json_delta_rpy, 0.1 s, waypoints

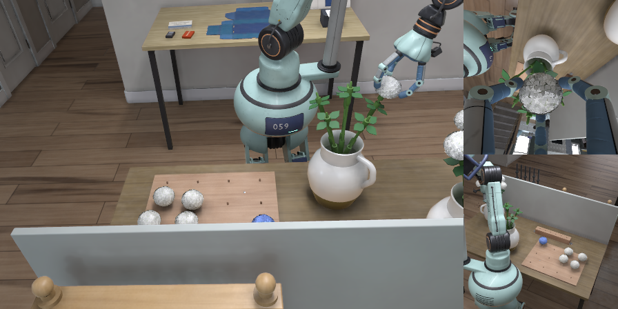R 364 207 399, -1 -40 -92, 97 -24 9, 66, tips 0 -41 146, 35 20 147, -35 20 146. Base. Camera 1233 -304 930, -78 6 -63, 13 99 -6

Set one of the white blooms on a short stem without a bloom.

{"arm": {"position": {"x": 0.1, "y": -1.2, "z": -1.5}, "rotation": {"roll": 0.6, "pitch": 0.0, "yaw": 0.0}, "grip": 0.36, "thumb": {"thumb_x": 0.0, "thumb_y": 4.6, "thumb_z": -0.6}, "index": {"index_x": -6.1, "index_y": -3.9, "index_z": -1.2}, "middle": {"middle_x": 6.1, "middle_y": -3.3, "middle_z": -1.5}}, "base": {"forward": 0.5, "left": -0.6, "turn_left": 0.0}}
